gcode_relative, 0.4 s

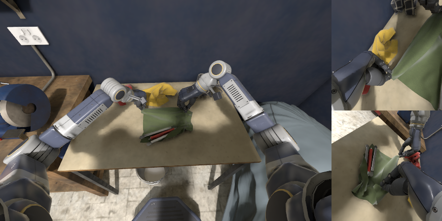R 527 -123 904, -1 0 -100, 3 100 0, 0, tips 13 42 125, 24 45 124, 4 52 126, -12 47 122, -28 49 109. L 575 96 878, 0 0 -100, -89 47 0, 0, tips 15 -42 124, 21 -55 127, 4 -45 124, -12 -47 122, -27 -49 109. Base. Head -3 50. Camera 111 -4 1401, 64 -3 -77, -5 -100 0

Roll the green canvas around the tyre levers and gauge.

T1 G91 G1 X41.9 Y-3.5 Z-17.2
T2 G91 G1 X30.3 Y-2.4 Z-11.8
